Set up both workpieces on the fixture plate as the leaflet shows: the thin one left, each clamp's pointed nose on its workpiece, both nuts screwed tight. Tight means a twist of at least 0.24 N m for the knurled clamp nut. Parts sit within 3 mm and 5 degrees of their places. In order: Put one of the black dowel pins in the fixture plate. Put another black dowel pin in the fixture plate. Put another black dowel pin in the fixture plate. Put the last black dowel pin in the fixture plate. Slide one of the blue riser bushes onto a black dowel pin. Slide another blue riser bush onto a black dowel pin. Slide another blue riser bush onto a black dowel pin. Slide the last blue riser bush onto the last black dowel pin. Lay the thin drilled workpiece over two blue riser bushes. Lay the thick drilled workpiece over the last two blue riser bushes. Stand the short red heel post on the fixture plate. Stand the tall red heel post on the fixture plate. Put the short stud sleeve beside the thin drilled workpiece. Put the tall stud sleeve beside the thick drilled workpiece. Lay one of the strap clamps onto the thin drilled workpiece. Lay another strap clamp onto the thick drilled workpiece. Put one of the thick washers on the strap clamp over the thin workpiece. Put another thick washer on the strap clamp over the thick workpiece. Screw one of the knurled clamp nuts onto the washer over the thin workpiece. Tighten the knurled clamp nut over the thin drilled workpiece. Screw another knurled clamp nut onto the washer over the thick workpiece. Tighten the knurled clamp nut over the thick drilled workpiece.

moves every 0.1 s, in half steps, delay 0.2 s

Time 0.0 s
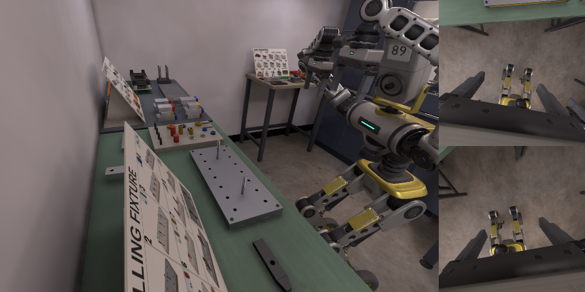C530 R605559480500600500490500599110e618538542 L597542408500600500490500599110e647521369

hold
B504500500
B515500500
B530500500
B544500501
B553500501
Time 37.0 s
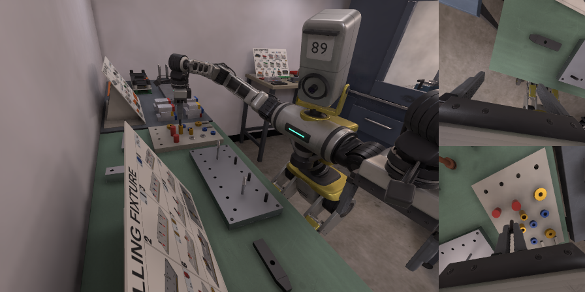C530 R467590459499600500479499598009e505554517 L571576312500600500453500588110e636554316

R601500447
R601502447
R598504446e501470472
R595510449e501466468
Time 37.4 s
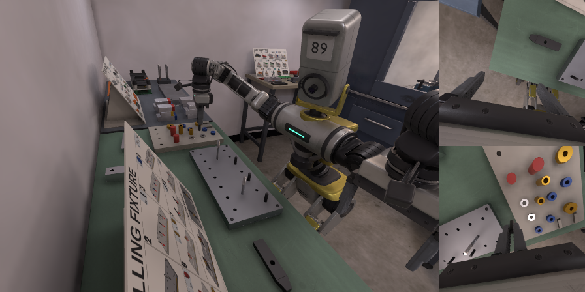C530 R489590448499600500479499598009e506551517 L571576312500600500453500588110e636554316

R588522453e497472465
R565538465e493488470
R541550478e490502481
R521542489498498496500e492506489
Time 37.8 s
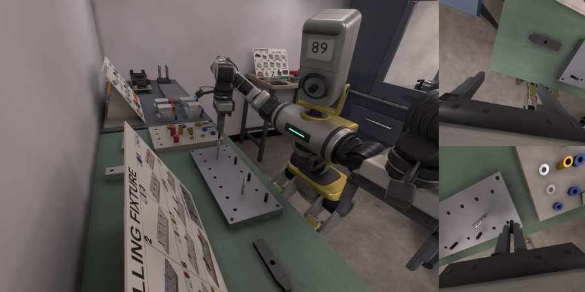C530 R508593438499600501479499598009e506545510 L571576311500600500453500588110e636554316

R509528495
R502514499500500500500
R500506500
hold
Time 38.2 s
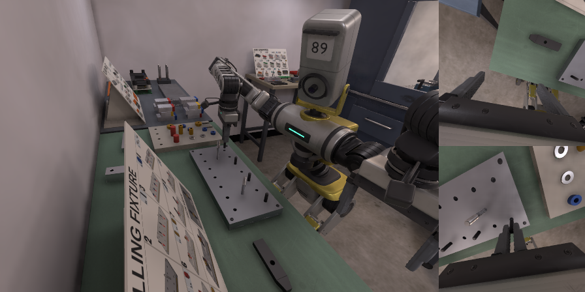C530 R512601436500600500478500598009e504545507 L571576311500600500453500588110e636554316

hold
hold
R500506500
R500514500
R500516500
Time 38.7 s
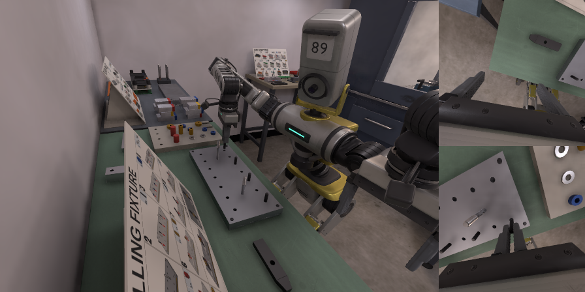C530 R512601436500600500478500598009e504545507 L571576311500600500453500588110e636554316

R500514500
R500518500
R500522500
R500520500
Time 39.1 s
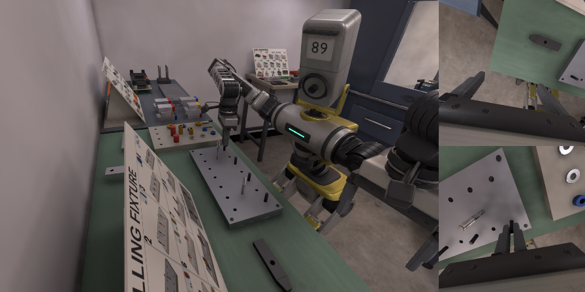C530 R512605436500600500478500598009e503547507 L571576311500600500453500588110e636554316

R500514500
hold
hold
R500502500500500500515
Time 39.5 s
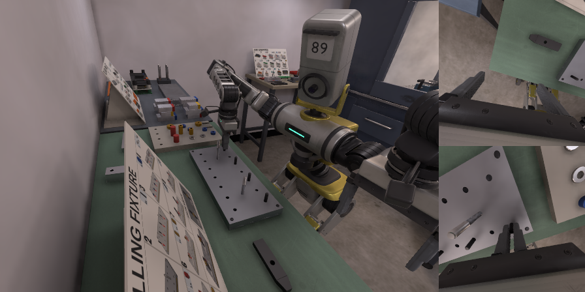C530 R512608436500600500478500598009e502548507 L571576312500600500453500588110e636554316

R500502500500500500509
hold
hold
R500486500
R500462500
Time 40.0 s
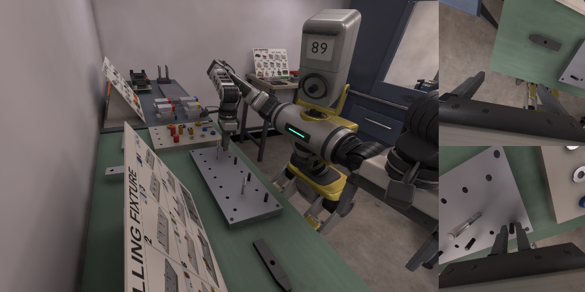C530 R512609436500600500478500598018e502548507 L571576311500600500453500588110e636554316

R494444519
R483440550e525502552
R475454577500500500520e532520573
R469476591e532542582
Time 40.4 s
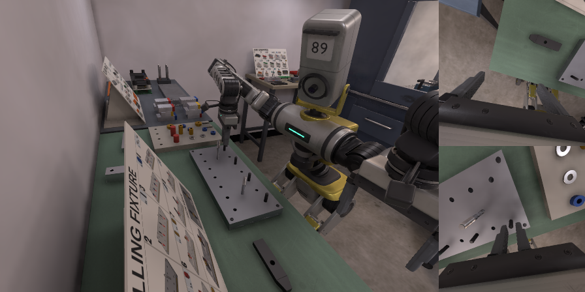C530 R512601437500600500478500598018e504547509 L571576311500600500453500588110e636554316

R467492597e532556582
R467500597502500499500e535560574
R472510587
R478518569
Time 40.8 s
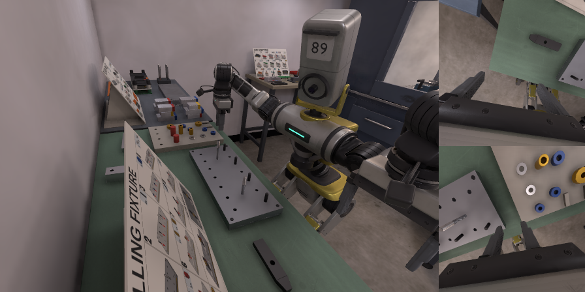C530 R505595456500600499478501598038e511555526 L571576311500600500453500588110e636554316

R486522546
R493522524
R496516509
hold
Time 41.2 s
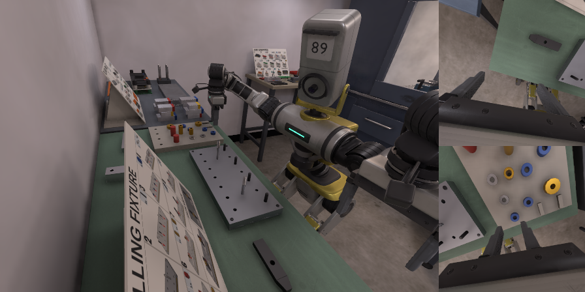C530 R500598471500600500478500598038e517567537 L571576312500600500453500588110e636554316

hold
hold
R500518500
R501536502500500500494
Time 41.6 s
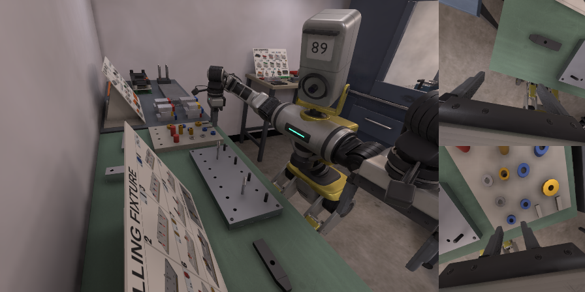C530 R500600472500600500478500598038e517568538 L571576311500600500453500588110e636554316

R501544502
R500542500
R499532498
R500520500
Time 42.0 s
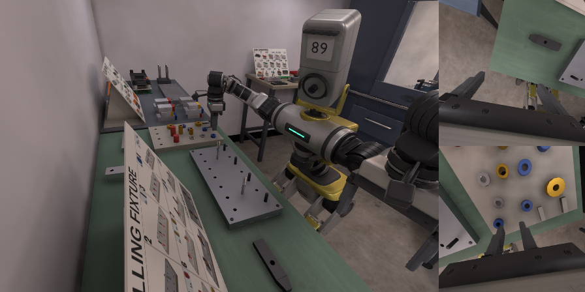C530 R500606472500600500478500598032e518571539 L571576312500600500453500588110e636554316

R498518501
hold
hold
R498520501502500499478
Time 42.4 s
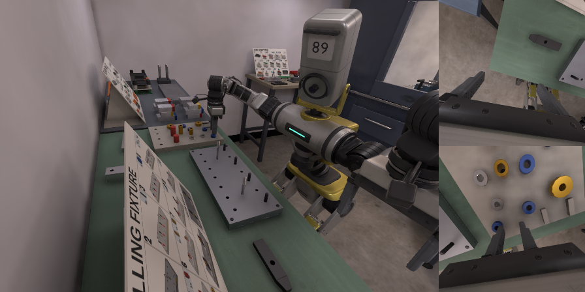C530 R500609472500600499478501598031e519573540 L572576311500600500453500588110e636554316

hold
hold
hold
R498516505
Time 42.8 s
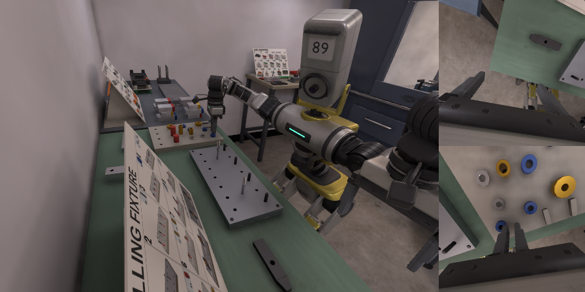C530 R500609471499600498478502598009e519573540 L572577311500600500453500588110e636554316

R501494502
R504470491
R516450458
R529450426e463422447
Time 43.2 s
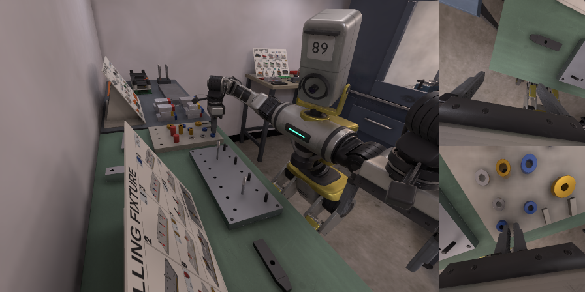C530 R500609471500600499478501598009e518573539 L571577311500600500453500588110e636554316

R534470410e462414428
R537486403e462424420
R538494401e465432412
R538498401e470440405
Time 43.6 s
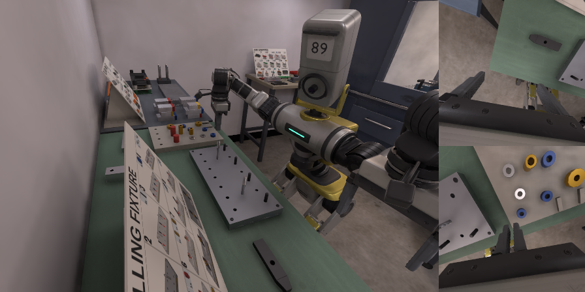C530 R505600458500600500478500598009e511558528 L571576311500600500453500588110e636554316

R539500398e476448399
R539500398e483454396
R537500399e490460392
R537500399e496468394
